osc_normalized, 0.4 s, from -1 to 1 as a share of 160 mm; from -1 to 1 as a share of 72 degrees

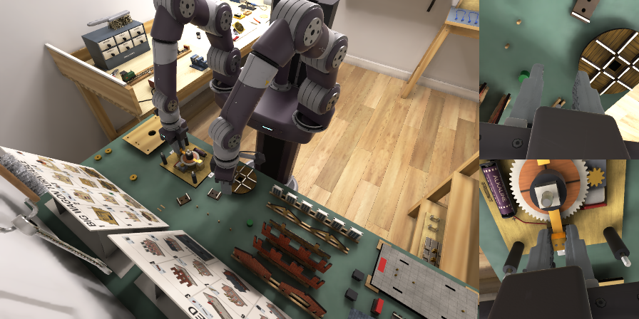R 354 -200 818, 0 1 -100, 100 1 0, 17. L 416 91 892, -1 0 -100, -92 -39 0, 34. Base. Camera 731 349 1508, -52 -36 -77, -58 82 1

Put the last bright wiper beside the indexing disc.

[-0.002, 0.000, -0.044, 0.000, 0.000, 0.000, 0.82, 0.000, 0.000, 0.000, 0.000, 0.000, 0.000, 0.28, 0.000, 0.000, 0.000]
